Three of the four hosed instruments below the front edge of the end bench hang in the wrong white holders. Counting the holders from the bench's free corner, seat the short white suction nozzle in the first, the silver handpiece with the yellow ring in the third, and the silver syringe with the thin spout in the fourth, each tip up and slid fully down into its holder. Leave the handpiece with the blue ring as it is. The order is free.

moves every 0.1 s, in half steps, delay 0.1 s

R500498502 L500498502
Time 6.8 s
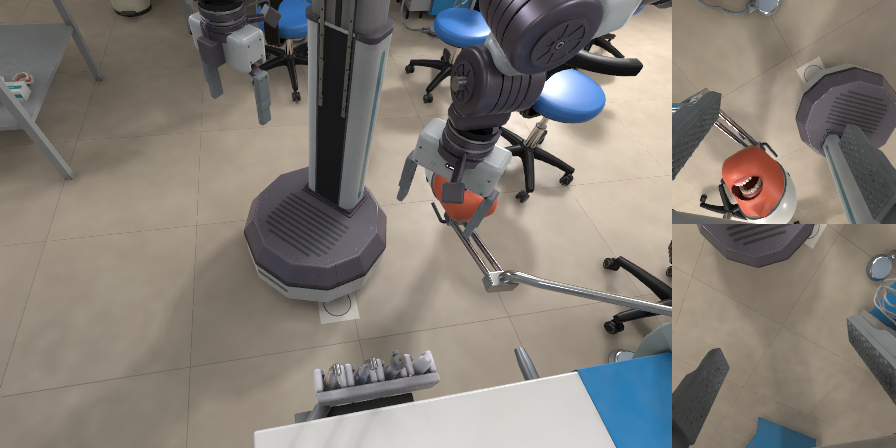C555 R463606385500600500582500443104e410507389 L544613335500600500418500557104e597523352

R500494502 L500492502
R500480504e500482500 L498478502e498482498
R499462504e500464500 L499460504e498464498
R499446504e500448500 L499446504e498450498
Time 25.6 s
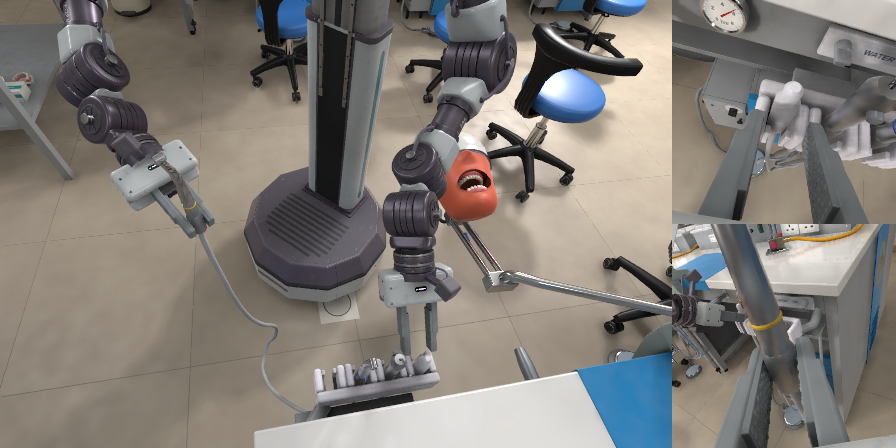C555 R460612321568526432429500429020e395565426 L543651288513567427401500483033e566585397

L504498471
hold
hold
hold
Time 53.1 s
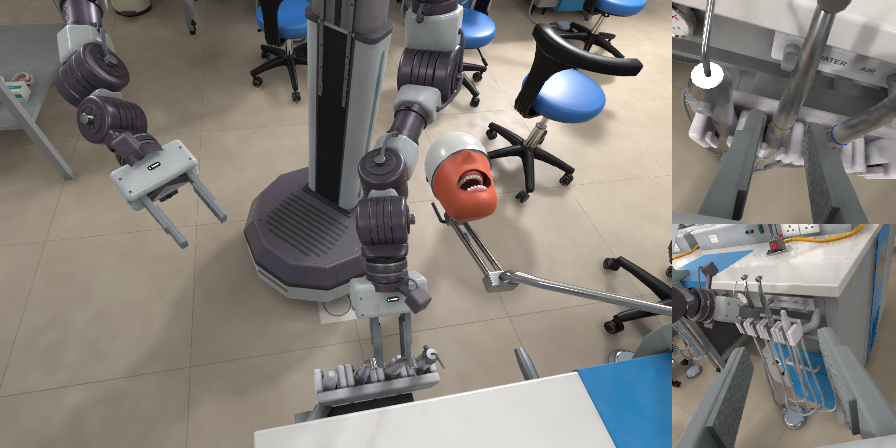C555 R460612321569526432430500429055e395565426 L531649286513567427401500483033e546591397

L483492593
L483492593
L483492591
L488494578
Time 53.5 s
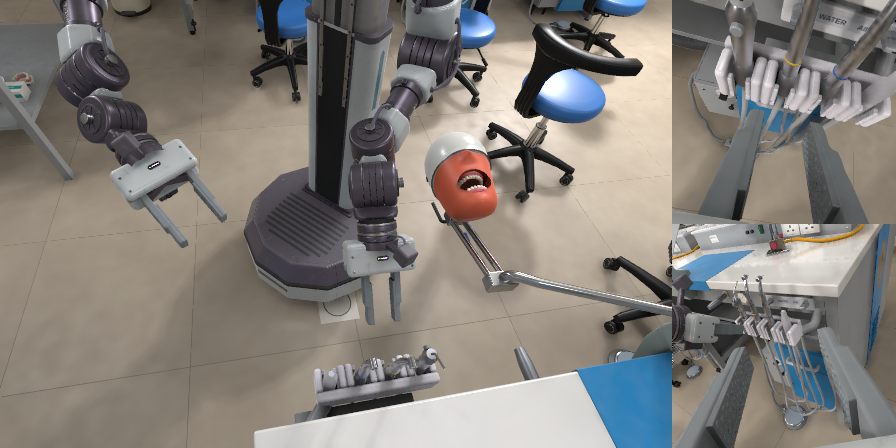C555 R460612321569526432430500429055e395565426 L528647303513567427401500483033e548592411

L489496560
L494498535
L496498517
hold
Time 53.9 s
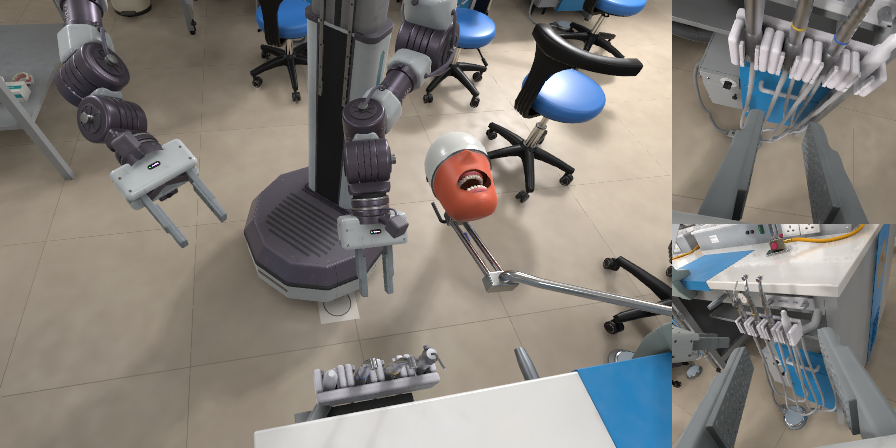C555 R460612321569526432430500429055e395565426 L526647313513567427401500483033e548591421

hold
hold
hold
hold
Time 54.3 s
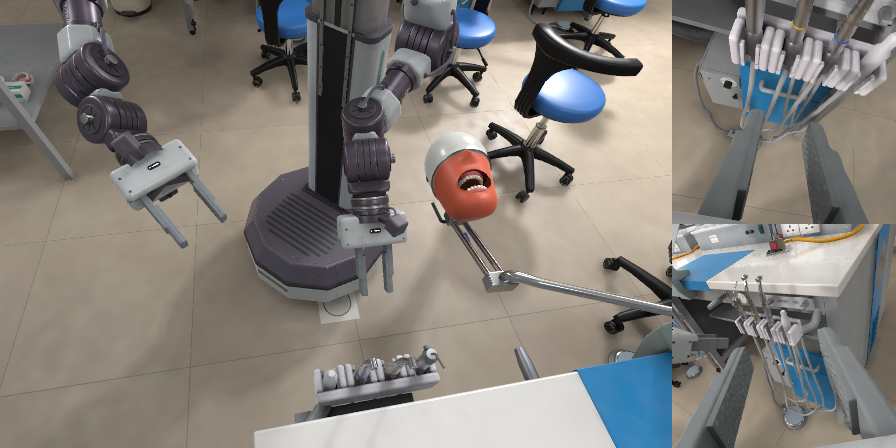C555 R460612321569526432430500429055e395565426 L526647313513567427401500483033e548591421

hold
hold
hold
hold
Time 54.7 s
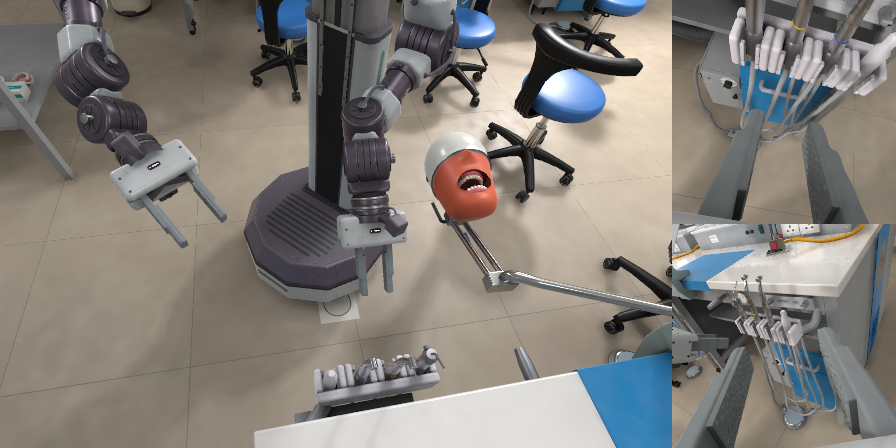C555 R460612321569526432430500429055e395565426 L526647313513567427401500483033e548591421

done
